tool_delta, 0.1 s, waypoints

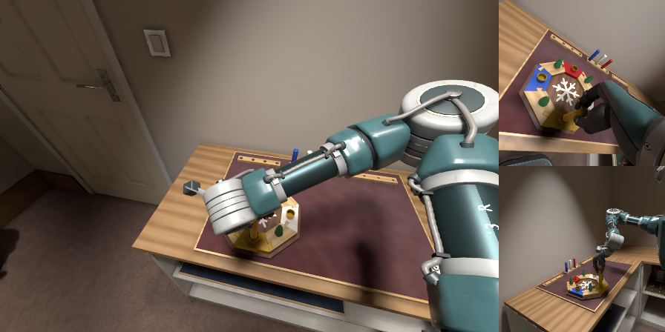R 7 457 268, 2 100 -3, 46 2 89, 11, tips 15 33 124, 23 56 125, 6 62 125, -10 43 56, -22 42 51. Base. Camera 607, 0 70 72, 100 0 0

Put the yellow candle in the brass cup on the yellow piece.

R500500514500500500489t500510497i499496499m500492497r501499500l500500500 B500501500
